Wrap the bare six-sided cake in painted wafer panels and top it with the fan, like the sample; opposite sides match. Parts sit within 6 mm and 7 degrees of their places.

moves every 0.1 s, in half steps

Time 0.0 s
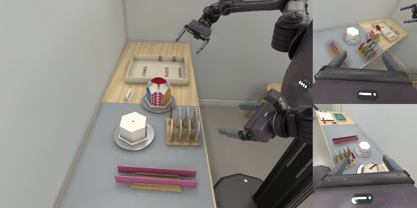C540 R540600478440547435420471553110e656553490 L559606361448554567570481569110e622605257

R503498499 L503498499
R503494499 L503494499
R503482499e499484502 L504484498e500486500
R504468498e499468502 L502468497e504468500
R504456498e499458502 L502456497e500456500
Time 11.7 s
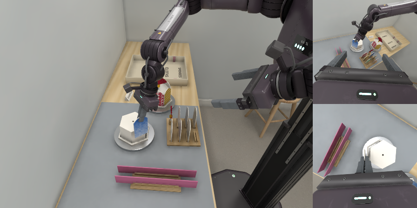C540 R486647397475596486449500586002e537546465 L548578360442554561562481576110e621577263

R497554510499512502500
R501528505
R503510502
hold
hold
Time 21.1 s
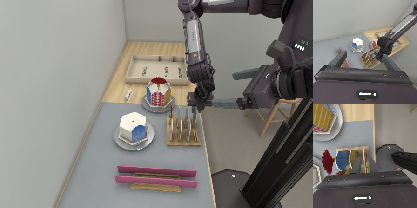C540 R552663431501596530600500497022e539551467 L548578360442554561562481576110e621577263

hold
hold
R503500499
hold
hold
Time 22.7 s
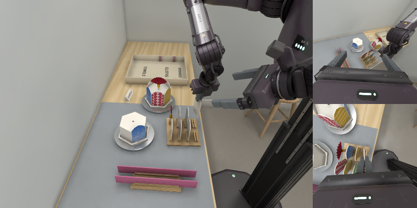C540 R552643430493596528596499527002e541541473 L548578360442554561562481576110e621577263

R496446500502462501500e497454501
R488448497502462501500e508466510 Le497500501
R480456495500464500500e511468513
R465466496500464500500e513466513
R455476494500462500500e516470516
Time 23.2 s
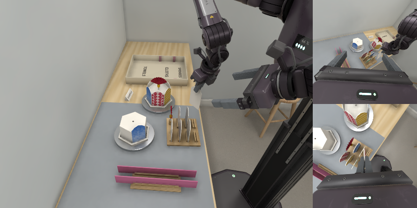C540 R547630430483596524580499559002e543530476 L548578360442554561562481576110e621577263

R451488492500462500500e519490523
R449494493499464502500
R447498492499464502500
R447498492500462500500
R447498492500462500500
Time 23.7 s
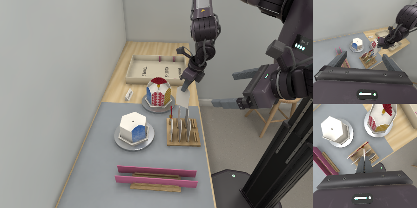C540 R532628428476596516554499584002e549529482 L548578360442554561562481576110e621577263

R447498492499462502500
R448498490499462502500
R448498490500462500500e510510511
R447498492500462500500e508514510
R449498493500462500500e508508507
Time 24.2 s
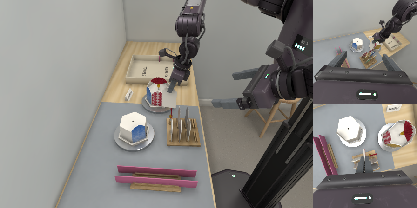C540 R516628425472596506521500598002e553531486 L548578360442554561562481576110e621577263

R448498490499462502500
R448498490499462502500
R450498491500462500500
R450498491500462500500
R447498492499462502500
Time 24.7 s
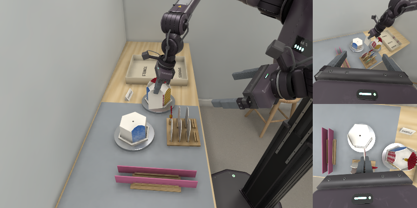C540 R501628423472596496484500599002e553532486 L548578360442554561562481576110e621577263

R447496492499462502500
R448496490502462501500
R448498490502462501500
R448498490499462502500
R450498491499462502500
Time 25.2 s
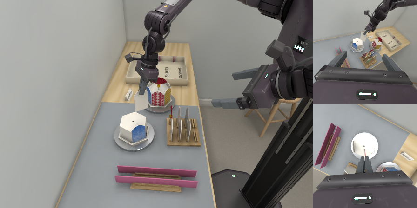C540 R485628421475596485450500586002e548531481 L548578360442554561562481576110e621577263

R450498491500462500500
R450498491500464500500
R448498490500464500500
R450500491500462500500
R450504491501462503500
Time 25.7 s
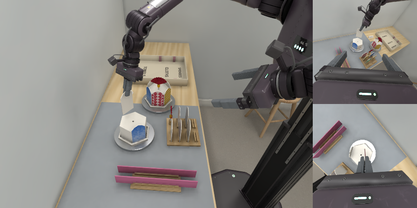C540 R470629418483596477422501563002e540530471 L548578360442554561562481576110e621577263

R450510491501462503500e465520442
R457518491500464500500
R464530490500464500500
R472536493501462503500
R484544495501462503500
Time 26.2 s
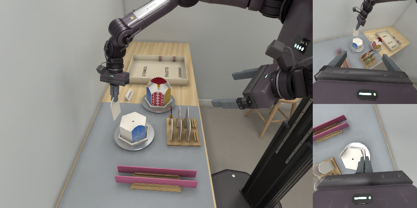C540 R457636416491596472405500530002e532536454 L548578360442554561562481576110e621577263

R499552495500466500500
R509556496500470500500
R517560499499478502500
R522558499499488502500
R519542500
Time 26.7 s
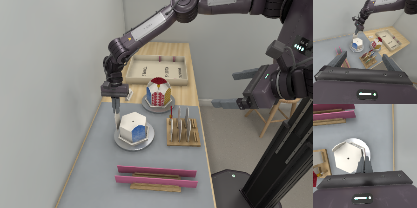C540 R459653415498595470400500506002e530547445 L548578360442554561562481576110e621577263

R512522500502498501500
R507508500
R505500499500500500500
hold
hold
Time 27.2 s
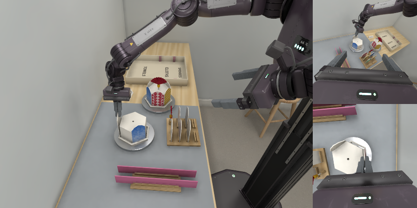C540 R460656415499596471400500505002e530549444 L548578360442554561562481576110e621577263

hold
hold
hold
R504494500
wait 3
R507500500
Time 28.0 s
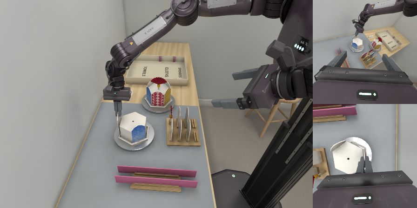C540 R460656415499596471400500505002e530549444 L548578360442554561562481576110e621577263

R512504500500502500500
R512504500
R509504501
R507506500
R505512499
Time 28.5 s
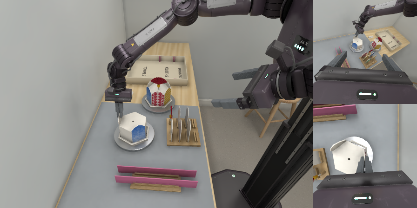C540 R461658415498596471400500506002e530549446 L548578360442554561562481576110e621577263

R505516499
R505516499
R504512500
R504506500
R504500500
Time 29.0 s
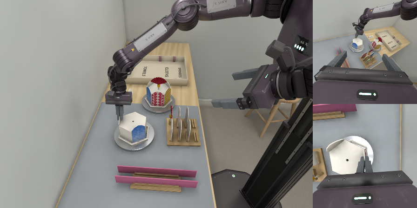C540 R461662415498596471400500506002e530553443 L548578360442554561562481576110e621577263

hold
hold
R504498500500500500520
hold
hold
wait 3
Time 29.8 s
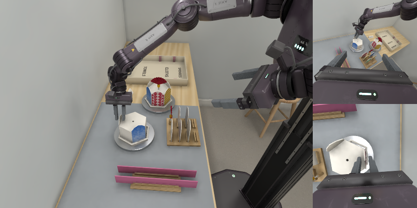C540 R461662415499596471400500506022e531553443 L548578360442554561562481576110e621577263

R505490499
R505478499
R511464502e500478519
R525450505e505460543
R549450511e513454568
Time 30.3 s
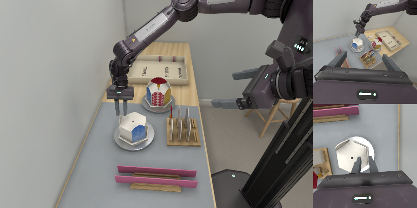C540 R465653416498596471400500506022e531547450 L548578360442554561562481576110e621577263

R577464515500498500500
R595478517
R600488515
R603494515e547498574
R604496517500498500500
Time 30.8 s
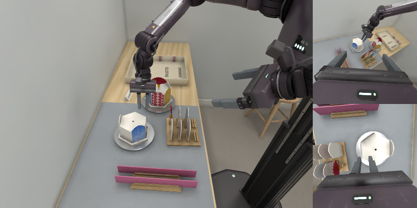C540 R491649421498596471400499505022e542539475 L548578361442554561562481576110e621577263

R603496519
R602496516
R604500517
R605502518
R604504517501498498500
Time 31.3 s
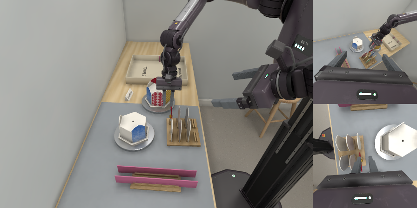C540 R519649426498596471400499504022e560539491 L548578361442554561562481576110e621577263

R601504518
R595508517500498500500
R584514515
R561514511
R536510505
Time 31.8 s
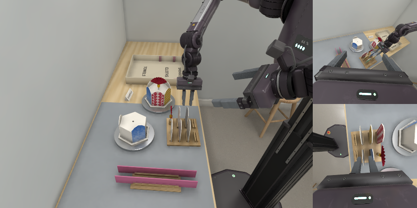C540 R540652430498596471400499503022e574540499 L548578361442554561562481576110e621577263

R518506501
hold
R503500499
hold
hold
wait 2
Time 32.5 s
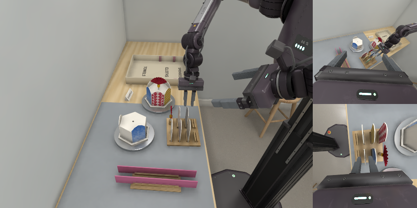C540 R542653430499596471400500503022e575540500 L548578361442554561562481576110e621577263

hold
hold
R501500498
R499500497
hold
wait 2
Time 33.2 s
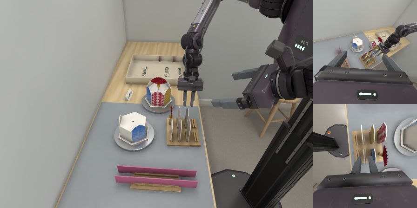C540 R541653430499596471400500503022e575540499 L548578361442554561562481576110e621577263

R504508500
R504518500
R503530499
R503536499
R504530500
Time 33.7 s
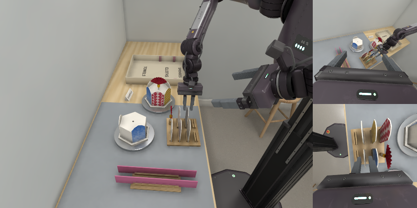C540 R542660430499596471400500503022e570541497 L548578361442554561562481576110e621577263

R504522500
hold
hold
R503498499
R501500498500500500478
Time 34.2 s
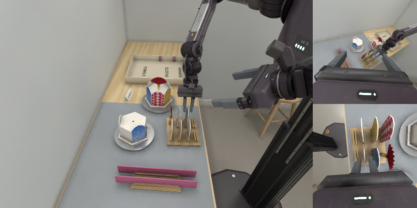C540 R542663430499596471400500503022e568542496 L548578361442554561562481576110e621577263

hold
hold
hold
hold
hold
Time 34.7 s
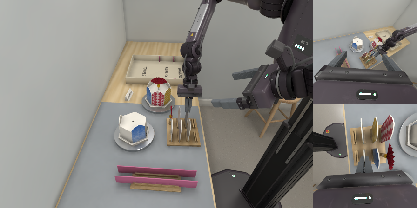C540 R542663430499596471400500503002e568542496 L548578361442554561562481576110e621577263

hold
R503498499
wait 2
R503488499
R503476499
R501460498500504500500
R501444498500510500500
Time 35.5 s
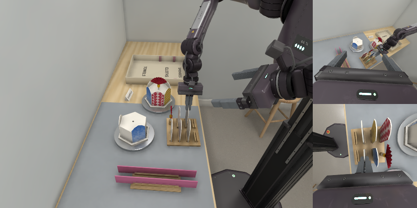C540 R542660430499596471400500504002e572541498 L548578361442554561562481576110e621577263

R501432498500520500500
R501424498500528500500
R498422496500532500500
R491424492500536500500
R478428487500538500500
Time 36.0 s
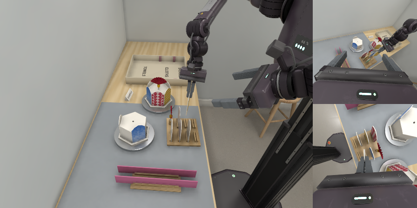C540 R541638430490596472405500531002e586538503 L548578361442554561562481576110e621577263

R466434482500536500500
R454446475500536500500
R446460470500536500500
R438472468500536500500
R434482466500538500500
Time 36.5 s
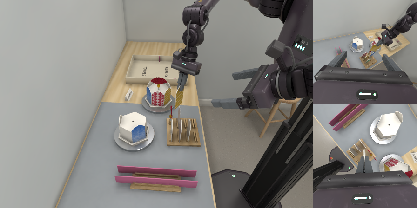C540 R527625423482596477422500562002e576538500 L548578360442554561562481576110e621577263

R433490465500538500500
R433496465500536500500
R430498465499538502500
R432498466501538503500
R433498465502536501500
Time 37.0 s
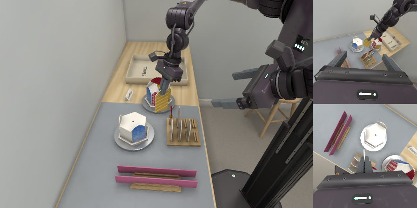C540 R506624414475596485449500586002e555538488 L548578360442554561562481576110e621577263

R433498465500536500500
R433496465499536502500
R432496466499536502500
R433498467500538500500
R434500466500538500500e451498422
